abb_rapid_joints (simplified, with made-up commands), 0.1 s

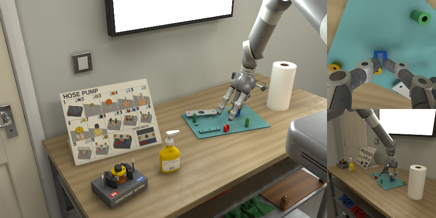R joints 8 56 -10 87 14 38 -152, 687 -136 885, 13 5 -99, -35 94 1, 4, tips 0 -14 176, 30 106 171, 0 13 178, -30 106 170. Torso joints 877. Base. Camera -308 716 1535, 80 -38 -46, -44 -90 -1
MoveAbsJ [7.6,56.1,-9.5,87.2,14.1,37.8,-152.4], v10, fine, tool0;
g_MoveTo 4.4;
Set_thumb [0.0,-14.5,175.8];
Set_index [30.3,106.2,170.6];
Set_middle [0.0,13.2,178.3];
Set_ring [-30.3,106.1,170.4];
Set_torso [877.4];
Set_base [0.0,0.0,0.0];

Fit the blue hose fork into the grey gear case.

MoveAbsJ [7.4,54.5,-9.8,87.9,13.3,38.9,-152.3], v80, fine, tool0;
g_MoveTo 0.3;
Set_thumb [0.0,2.8,168.1];
Set_index [30.3,98.6,175.2];
Set_middle [0.0,-13.3,164.5];
Set_ring [-30.3,98.1,174.9];
